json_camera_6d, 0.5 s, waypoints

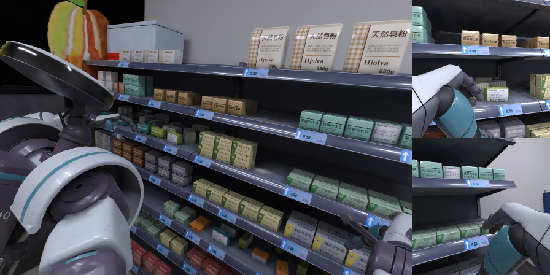R 438 247 542, 15 43 89, 90 -43 6, 119, tips 21 -14 152, 30 130 154, 6 130 155. L -427 -24 1133, 69 70 21, -47 64 -60, 64, tips 21 -16 153, 30 -100 154, 6 -101 155. Base. Camera 1501, 10 -96 -26
{"right": {"position": [0.438, 0.247, 0.542], "rotation": [-0.409, -0.794, 0.450, 0.900, -0.433, 0.056], "gripper": 0.119, "thumb": [0.021, -0.014, 0.152], "index": [0.030, 0.130, 0.154], "middle": [0.006, 0.130, 0.155]}, "left": {"position": [-0.427, -0.024, 1.133], "rotation": [0.552, -0.313, -0.773, -0.474, 0.644, -0.600], "gripper": 0.064, "thumb": [0.021, -0.016, 0.153], "index": [0.030, -0.100, 0.154], "middle": [0.006, -0.101, 0.155]}, "base": [0.000, 0.000, 0.000]}

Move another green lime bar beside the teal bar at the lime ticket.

{"right": {"position": [0.438, 0.247, 0.542], "rotation": [-0.409, -0.794, 0.450, 0.900, -0.433, 0.056], "gripper": 0.119, "thumb": [0.021, -0.014, 0.152], "index": [0.030, 0.130, 0.154], "middle": [0.006, 0.130, 0.155]}, "left": {"position": [-0.296, -0.026, 1.202], "rotation": [0.718, 0.082, -0.691, -0.363, 0.891, -0.271], "gripper": 0.066, "thumb": [0.021, -0.015, 0.153], "index": [0.030, -0.101, 0.154], "middle": [0.006, -0.101, 0.155]}, "base": [0.000, 0.000, 0.000]}
